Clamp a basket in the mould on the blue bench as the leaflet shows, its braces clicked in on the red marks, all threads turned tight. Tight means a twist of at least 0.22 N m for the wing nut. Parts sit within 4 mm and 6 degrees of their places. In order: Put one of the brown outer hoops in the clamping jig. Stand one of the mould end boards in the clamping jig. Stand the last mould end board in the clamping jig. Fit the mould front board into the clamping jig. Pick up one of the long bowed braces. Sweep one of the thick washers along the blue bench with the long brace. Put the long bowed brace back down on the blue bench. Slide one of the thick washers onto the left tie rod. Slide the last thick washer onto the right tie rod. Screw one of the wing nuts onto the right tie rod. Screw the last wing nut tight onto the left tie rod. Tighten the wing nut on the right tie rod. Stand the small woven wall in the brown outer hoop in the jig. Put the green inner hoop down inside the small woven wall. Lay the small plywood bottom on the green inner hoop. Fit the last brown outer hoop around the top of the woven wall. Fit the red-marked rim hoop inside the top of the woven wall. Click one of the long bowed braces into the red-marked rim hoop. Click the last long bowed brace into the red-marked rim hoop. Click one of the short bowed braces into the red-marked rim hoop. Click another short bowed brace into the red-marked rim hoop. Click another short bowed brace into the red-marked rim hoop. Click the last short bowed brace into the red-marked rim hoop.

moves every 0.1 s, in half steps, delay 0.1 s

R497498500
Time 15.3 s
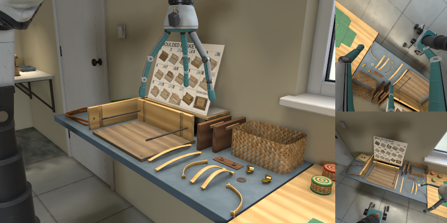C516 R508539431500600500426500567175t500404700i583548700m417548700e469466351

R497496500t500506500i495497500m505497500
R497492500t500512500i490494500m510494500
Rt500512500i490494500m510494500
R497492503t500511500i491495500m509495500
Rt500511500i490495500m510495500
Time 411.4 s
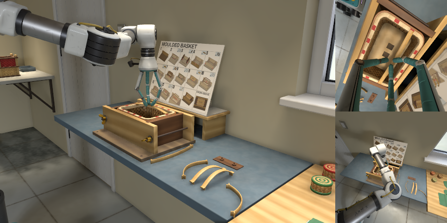C516 R479582558501600500576500565010t500487697i510505697m491505697e449514471

R494522500t500492504i509506505m490506505
R493526498m489508506
Ri511507506m487509507
R496526498i513508506m486509507
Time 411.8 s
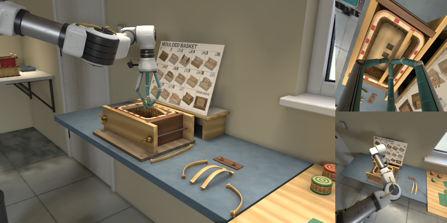C516 R479582558502600500576498565005t500484700i505503695m494502695e449514471

Ri515508507m485510508
Ri517509507m483512508
Ri518510508m481513508
Ri520510508m480514509
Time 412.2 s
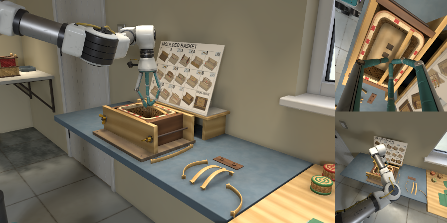C516 R479582558502600500576498565007t500484700i506505696m494503695e449515471

Ri522511509m478515509
R499502499t500499500i524512509m475516509
R501468499497498503500i526512509m473517509
R515448481497474503500i525511507m474515507
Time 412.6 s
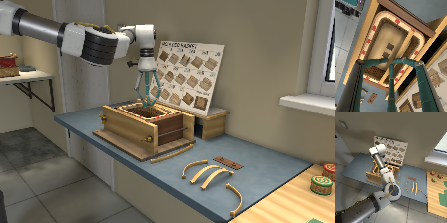C516 R479581558502600500576499565020t500483700i513508700m486510700e449514471

R535438455499440501500i515507502m487507502e513456464
R552448424500414500500i491495497m511492497
R562470401500404500500i484492495m517489495
R567498392499404501500i485492496m516490496
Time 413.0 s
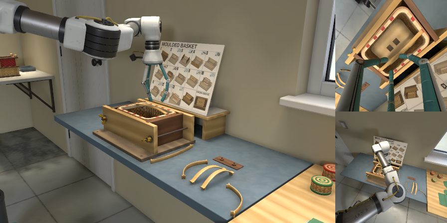C516 R486573550501600500550500587039t500483700i527514703m473516703e451509466

R567514389499404501500i492496498m507495498
R564528389500404500500i497499499m503498499
R561538391500402500500
R555556400499404499500
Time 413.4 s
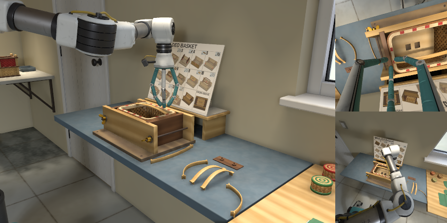C516 R498576531500600500496500600022t500483700i515509700m485509700e451505453

R550576412499410499500
R541596429499420499500
R532608442500430500500e492522491
R522618453500446500500e493528501
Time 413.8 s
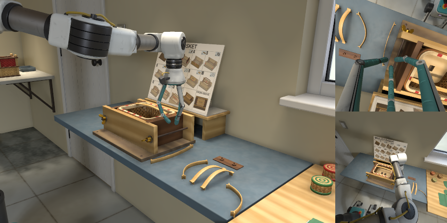C516 R506590517500600500447500585022t500483700i515509699m485509700e449506445

R513622461499460499500
R506596473500476497500
R499554484
hold
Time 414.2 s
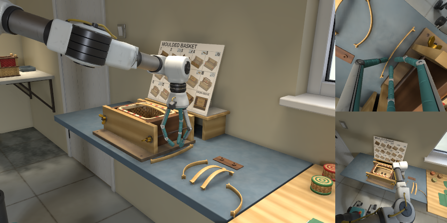C516 R509609510500600500429500571022t500483700i515509699m485509700e448511445

hold
hold
hold
R499520501
R499540501500500503500
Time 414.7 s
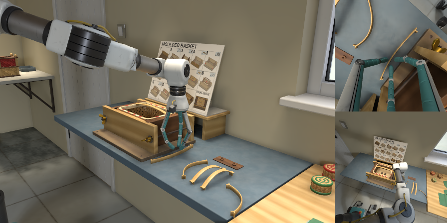C516 R509610510501600500429501570022t500483700i515509699m485509700e447512444

R497540503
R499522501
hold
hold
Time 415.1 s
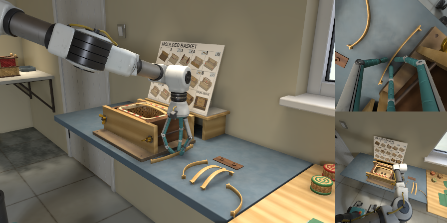C516 R509616510499600500429499570022t500483700i515509699m485509700e447515447

hold
hold
Rt500506500i496497500m505497500
hold
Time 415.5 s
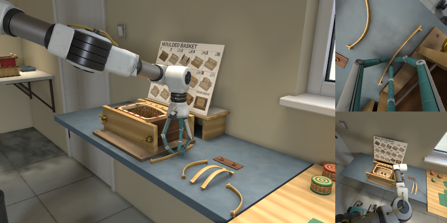C516 R509617510499600500429500570022t500483700i515509699m485509700e447515447

Rt500506500i496498500m505497500
Rt500506500i496498500m505497500
Rt500506500i496498500m505497500
Rt500501500i496498500m501499500
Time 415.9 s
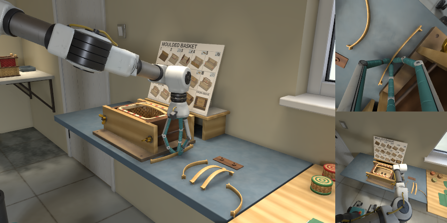C516 R509617510499600500429500570008t500491700i510506700m491505700e447515447

Rt500500499i495497500
Ri495496500
Ri495496499
Rt500505499i497497498m505497498
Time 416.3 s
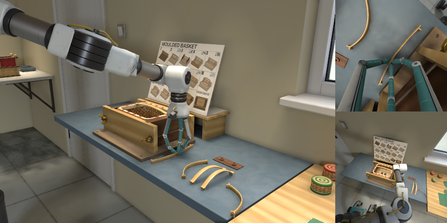C516 R509617510499600500429500570005t500490700i506504700m492505700e447515447

Rt500510497i493495496m510494496
Rt500511496i492494495m511493495
Ri491493495m509493496
Ri491492496
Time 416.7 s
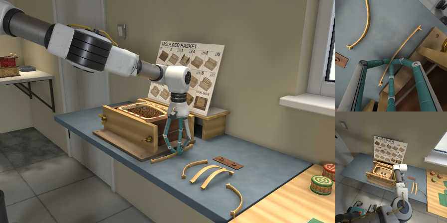C516 R509617510499600500429500570001t500492699i504504699m495504699e447515447

Ri492492496m507493497
hold
hold
R497482500
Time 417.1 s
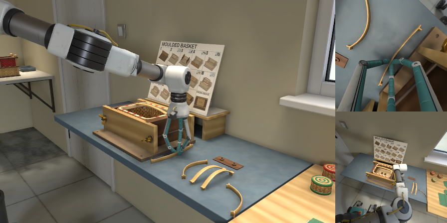C516 R509617510499600500429500570001t500492699i504504699m495504699e447515447

R497464497501498499500
R497438481508490491500
R495418464515480481500
R491398457523468469500
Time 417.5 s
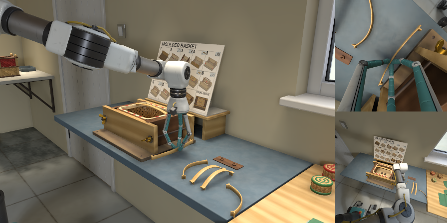C516 R510610509502600502427500568001t500492699i504504699m495504699e447513444

R486386467529460458500
R476388492530454449500
R468398518529452445500i493491496m507492497
R459412542525452440500
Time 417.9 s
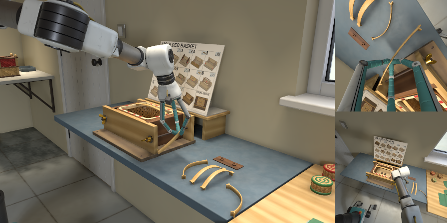C516 R509592505525595520414512550001t500492699i504504699m495504699e441499420

R456426558523454439500
R450442567519458440500
R447454569516462440500
R444466566513466440500
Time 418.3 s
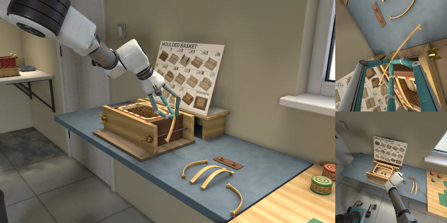C516 R504579516548578540413538530001t500491699i505503699m495504699e434490409

R443474562512468441500m506492497
R440482559510470440500
R434488559508472434500
R429494556508476428500
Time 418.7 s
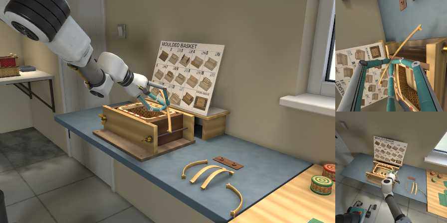C516 R496574527563555554427566518001t500491699i504503699m495503699e433492408

R422498554507478424500
R417504548506482420500e512592546
R411508542502486418500i491494496m509494496
R403514536496488420500
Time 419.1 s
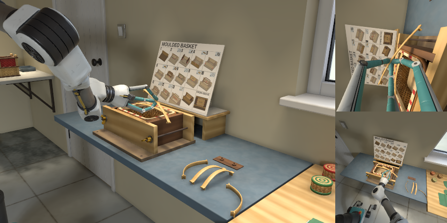C516 R484573536574523563460591513001t500491699i504503699m495503699e435505414

R387520529480492429500
R374528521469494442500
R369534515472498463500
R382538509
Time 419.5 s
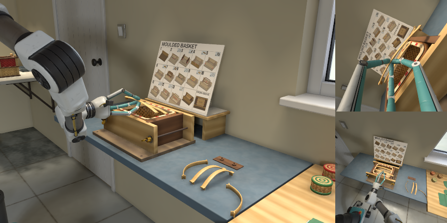C516 R466575541575501566498600501001t500491699i504504699m495504699e435522423

R420526504495500494500
hold
R489502499
hold
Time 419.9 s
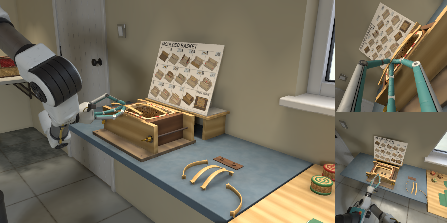C516 R453580542575500566503600497001t500491699i504504699m495504699e431531426

hold
R499512501
R501524501499500499500
R501528501
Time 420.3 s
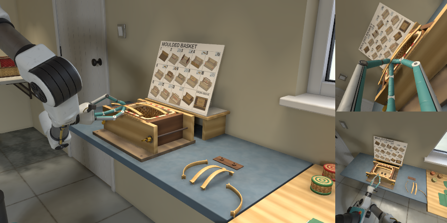C516 R453581542575500566503600497001t500491699i504504699m495504699e431532427

R499522501
R497512500
hold
hold
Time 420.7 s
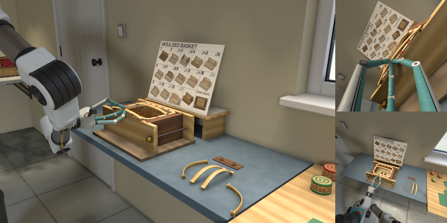C516 R454585542575500566504600496001t500491699i504503699m495503699e431534428

hold
Rt500505498i496497498m505497498
Rt500501500i500501500m500501500
Rt500499500i501501500m499501500
Rt500499500i501501500m498501500
Rt500499500i502501500m498502500
Rt500498499m497503500
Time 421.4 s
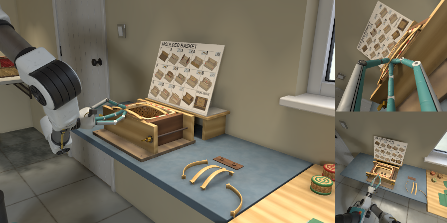C516 R454585542575500566503600496004t500488700i506504699m494503699e431534428

Rt500492499i509505500m490507500
Rt500490499i512507500m486509501
Rt500495500i513508500m485510501
Ri510507501m488510503
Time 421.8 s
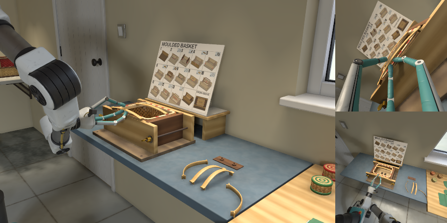C516 R453585542575500566503600496017t500481699i512506698m489504697e431534428

Rm490510503
R500504503i505506501m491510503
Rt500501500i504506502m492511503
R500506503
Ri503506502m492512503
Ri502506502m492513504
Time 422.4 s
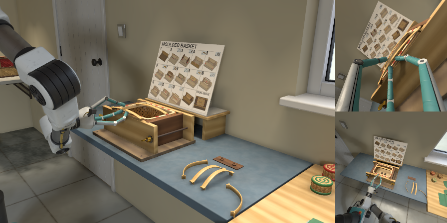C516 R453584541575500566504600497026t500481699i519509699m483506698e431534428

Ri502507502
Ri501507502m492514504
R497506500t500496501i505509502m488517504
R477506483t500494500i507511501m485519503
R455506462i508511501m485520502e495492483
R453498445m487519502
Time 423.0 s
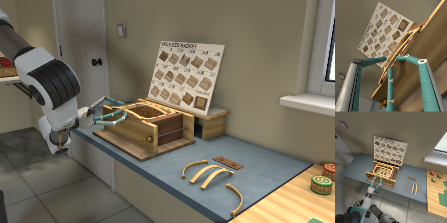C516 R452584540575499566504600497036t500476699i523512700m478509700e430534427

R472484436t500499500m492516501
R520456442i497496499m505492499
R562442447501500501500i496493499m510487498
R600436459512500511500m509488498
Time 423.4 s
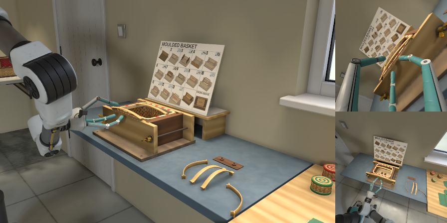C516 R450581530575500566503600496049t500475699i525518700m471522701e430529422

R616438471523500523500m505494499
R624444488535502542500i499499500
R626450503538504560500
R625456520538508576500
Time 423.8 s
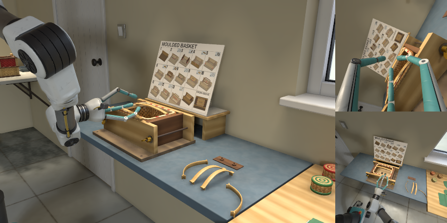C516 R470572525575503566487599510038t500475699i523513700m478513700e433512414

R620462535536512586500
R606468550535518590500
R594474560532524590500
R576478569531528588500
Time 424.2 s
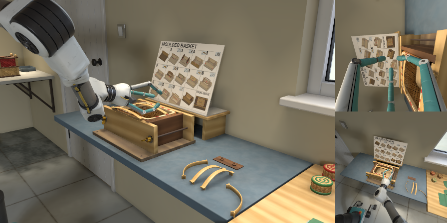C516 R488568530573523564449581529038t500475699i522513700m478513700e434500411

R560482576529534587500
R541484576528540585500
R527490575527544584500e535520563
R510492569522548582500e536520570
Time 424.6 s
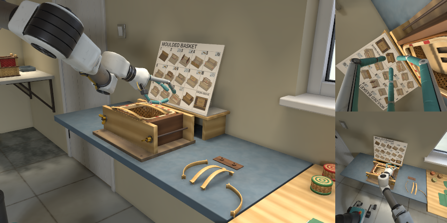C516 R501566543565551556425534556038t500475699i522513700m478513700e438502417

R494492562520554579500e537516577
R477492553516558577500
R465492539513562574500
R455490524510566571500
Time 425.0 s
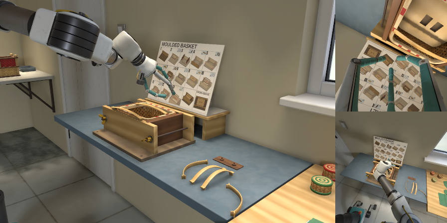C516 R500567553552572545440493580038t500475699i522513700m478513700e444505429

R446490511508570568500
R438490497502574565500
R432492483499576562500
R424496472495578558500
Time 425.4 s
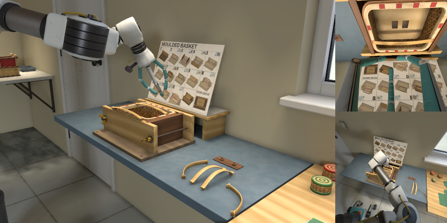C516 R490567554535588531485473595038t500475699i522513700m478513700e448507441

R417502461491580553500
R410512457486582550500
R410520457483580544500e503502519
R434518468487558530500
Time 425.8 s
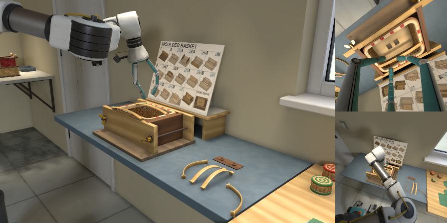C516 R475569546516598514538481591038t500475699i522513700m478513700e449507446

hold
R486500494497510505500
hold
hold
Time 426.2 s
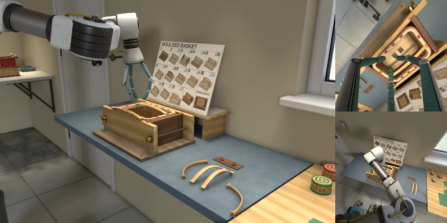C516 R469571543508599507556490582038t500475699i522513700m478513700e449507447

hold
R462520494491528511500
R433540488483550520500
R434540489485548519500
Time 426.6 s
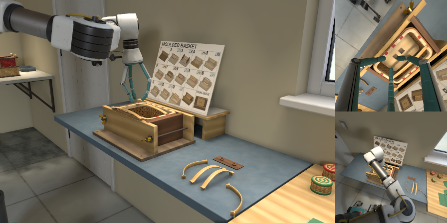C516 R466572542505600504563494578038t500475699i522513700m478513700e449508448

R461522492
hold
hold
hold
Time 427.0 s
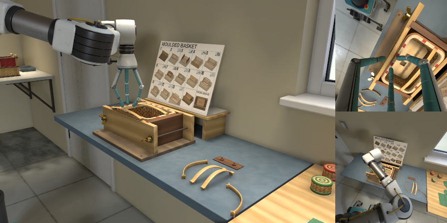C516 R459577540499600498575502566038t500475699i522513700m478513700e449511451

hold
R494518503
R490536504500500503500
R489536502
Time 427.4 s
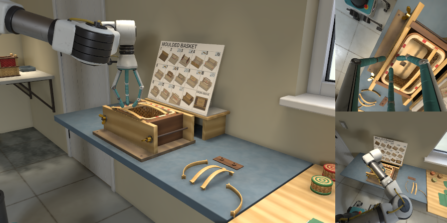C516 R458578541499600498575502566038t500475699i522513700m478513700e449511451

hold
hold
hold
Rt500502500i497498500m503499500
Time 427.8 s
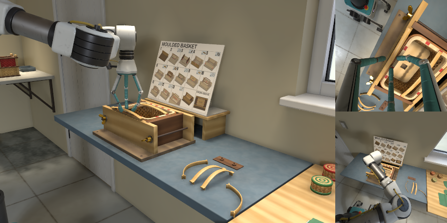C516 R457582541497600498575504566038t500475699i522513700m478513700e448513451

Rt500504500i495497500m505497500
Rt500504500
Rt500504500i495497500m504497500
Rt500504500i495497500m504497500
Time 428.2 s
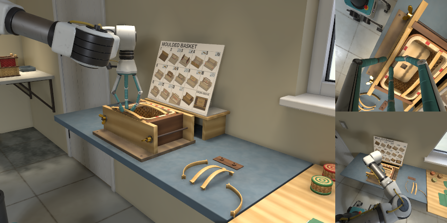C516 R457582541497600498575503566028t500479699i518510700m483510700e448513451

Rt500504500i495497500m505497500
Rt500504500i495497500m505498500
Rt500504500i495497500m505498500
Rt500499500i495497500m505497500
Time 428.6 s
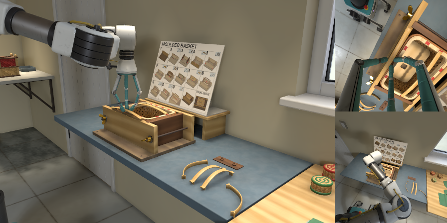C516 R457582541497600498575503566018t500483699i512507700m488508700e448513451

Ri500499500m505496500
Rm505496500
Rm505496500
Rm506496499
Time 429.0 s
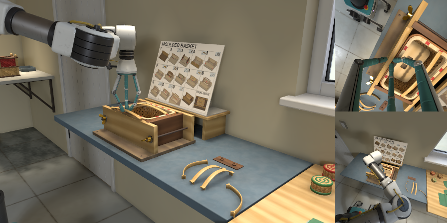C516 R458582541497600498575503566014t500480700i511506700m493505700e448513451

Rt500505498i493496497m505496497
Rt500506498
Ri493496498m504496497
Rt500505499i497498499
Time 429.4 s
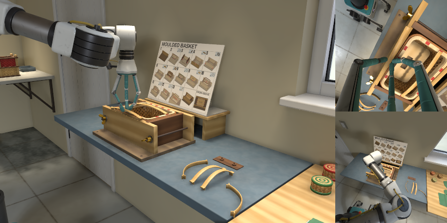C516 R458582541497600498575503566009t500481699i507505698m496505699e448513451

hold
Rm503496498
hold
hold
